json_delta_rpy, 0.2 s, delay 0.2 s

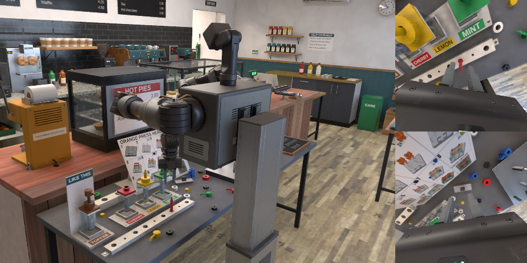R 581 -318 272, 0 1 -100, -42 -91 -1, 32. L 366 -9 162, 1 0 -100, -61 -79 -1, 29. Base. Camera -676 1013 856, 62 -73 -29, -75 -66 3

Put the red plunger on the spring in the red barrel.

{"left": {"position": {"x": -6.4, "y": 2.5, "z": -9.2}}}
